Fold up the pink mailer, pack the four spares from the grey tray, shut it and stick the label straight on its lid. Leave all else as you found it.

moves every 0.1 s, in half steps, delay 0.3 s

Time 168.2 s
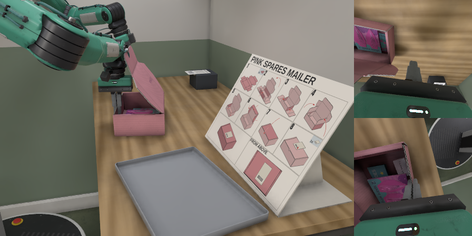C522 R450603510500600500400500497003e439529420 L456575576531595502495500600000e371529638

hold
Le492522488
Le483546472
Le481558464
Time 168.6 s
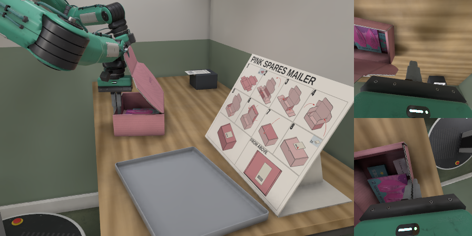C522 R450603510500600500400500497003e439529420 L456575576531595502495500600000e371529638

Le482558460
Le485550463
hold
hold
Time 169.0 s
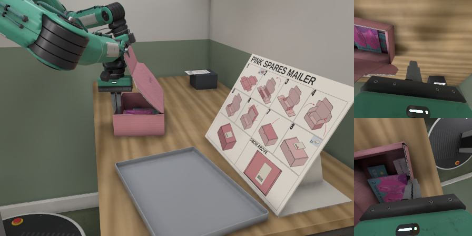C522 R450603510500600500400500497003e439529420 L456575576531595501495500600000e366540631

L497498497499500496500
L483504486484496480500
L472506475470494463500e381508494
L467504468463492455500
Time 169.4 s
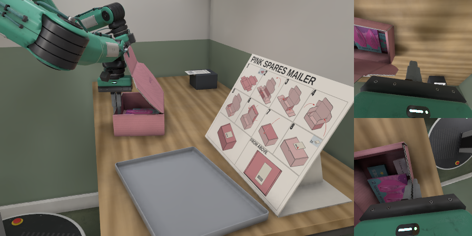C522 R450603510500600500400500497003e439529420 L456575576531595501495500600000e365543628

L470502463463492453500
L484500459471492459500
L500498452481492464500
L516498443493492471500
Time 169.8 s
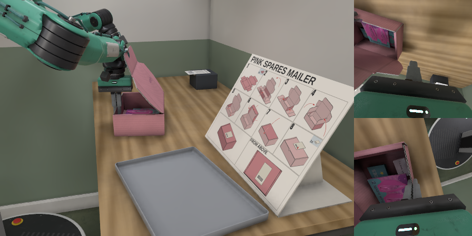C522 R450603510500600500400500497003e439529420 L451577571556581483494525597000e336545623

L527496436499492475500
L533490436499492477500
L534486440500492479500
L534480448500494487500
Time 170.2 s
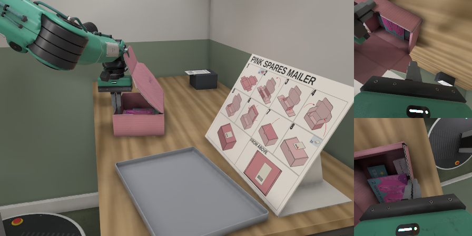C522 R450603510500600500400500497003e439529420 L452577560575562478496537593000e326557605

L533476457501498498500
L533470469
L533466478499502504500
L541464484499504511500
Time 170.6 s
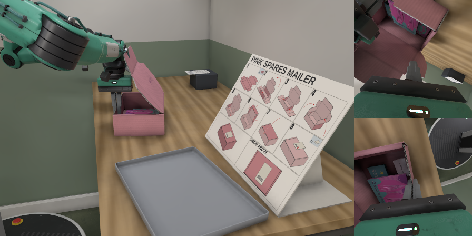C522 R450603510500600500400500497003e439529420 L461573547583552482496538593000e332568589

L551464489500506515500
L561466494498508515500
L564470498498508515500
L565478499499506517500
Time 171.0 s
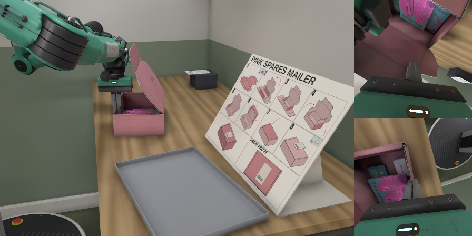C522 R450603510500600500400500497003e439529420 L468567543581556481496537593000e344571588

L565486499499506517500
L559492501500506513500
L551498502500504508500
L544502499499502504500
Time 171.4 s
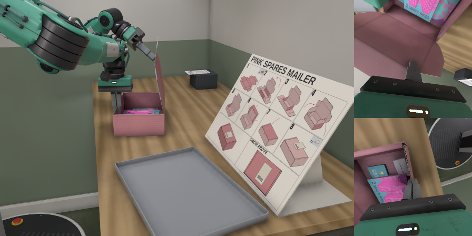C522 R450603510500600500400500497003e439529420 L485561543571567476496538593000e375569590

L537504499499502504500
L527504500500502506500
L512502498
L487498498501502502500
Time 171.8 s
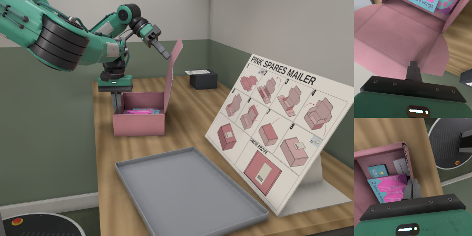C522 R450603510500600500400500497003e439529420 L496562543566571474496538592000e386567590

L460492498
L440490503
L432494510499500502500
L434502524497504509500
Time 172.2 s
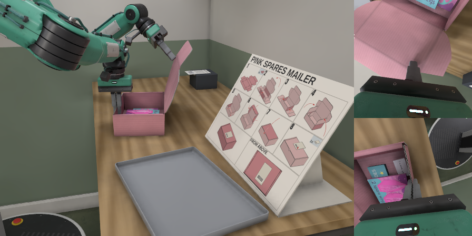C522 R450603510500600500400500497003e439529420 L497562544563573473496538593000e386566590

L438510537496506514500
L441514547494508516500
L442516551493508517500
L445518552494508516500
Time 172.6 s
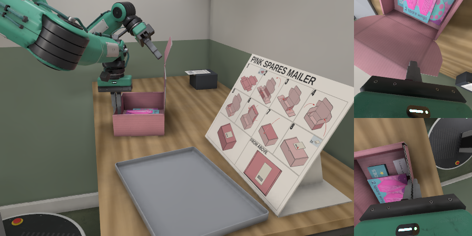C522 R450603510500600500400500497003e439529420 L482562548559575471496539592000e374566597

L446518550494508516500
L465510529
L488502508499502504500
L498498499501500502500
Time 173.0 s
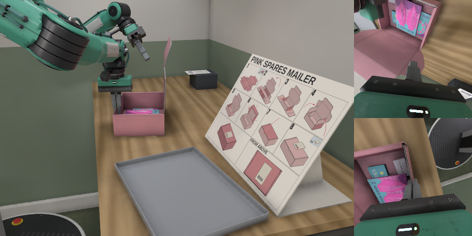C522 R450603510500600500400500497003e439529420 L470566559547580464497543590000e363562607

hold
hold
L513520523495510518500
L531542547488520535500
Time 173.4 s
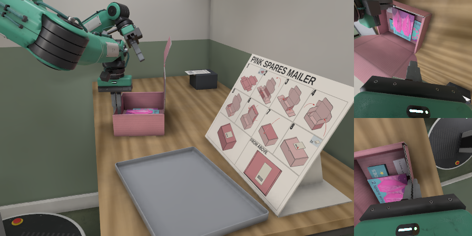C522 R450603510500600500400500497003e439529420 L467567562544581462496544590000e362561608

L540548557484524543500
L538542551485524540500
L542530535489520534500
L550522520492518528500
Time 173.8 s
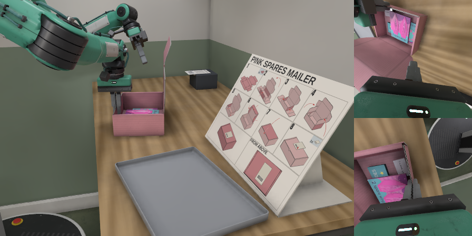C522 R450603510500600500400500497003e439529420 L472574569525585453497549587000e374556613

L558516506492516523500
L560512490496512520500
L552508478496512516500e590466473
L540506465496512514500e577468471
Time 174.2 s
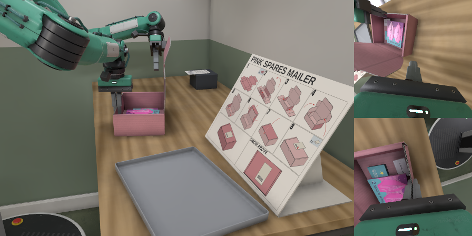C522 R450603510500600500400500497003e439529420 L483581577496583444497556583000e396550610

L525506457495508512500e561480465
L514508448497506509500e543488470
L498506446499504504500e521494485
L484504448e496508495
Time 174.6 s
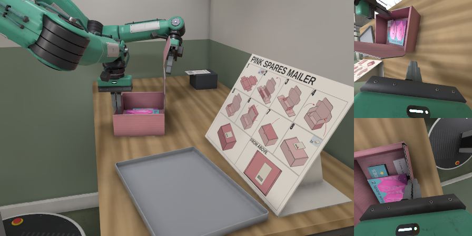C522 R450603510500600500400500497003e439529420 L494583571480578441497559580000e413544603

L469502472501496496500
L460498493500494492500
L458494500501492489500
L457496496502490487500
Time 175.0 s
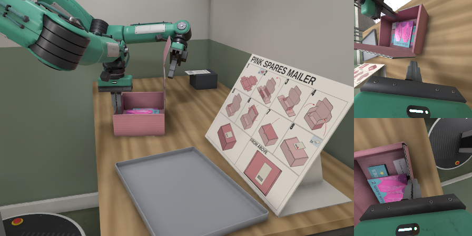C522 R450603510500600500400500497003e439529420 L493585560476577441497560580000e411546603

L461498489502484480500
L466498485503478470500
L471498480504474463500
L475496478504472463500
